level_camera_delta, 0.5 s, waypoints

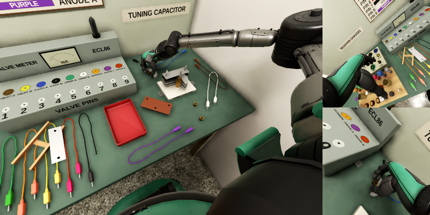R -30 441 521, -2 100 4, -73 -4 68, 22, tips 15 29 124, 24 64 125, 6 66 125, -10 41 63, -22 40 56. L -454 189 -25, 0 100 0, 46 0 -89, 96, tips 15 12 123, 21 -106 124, 4 -106 125, -13 -107 122, -28 -104 102. Base. Head -28 47. Camera 1260, 6 81 58, 100 -7 0

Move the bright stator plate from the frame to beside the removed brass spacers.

R500478499500500500501t500499500i500501500m500500500r500500503l500500503 L500500500 B500500500
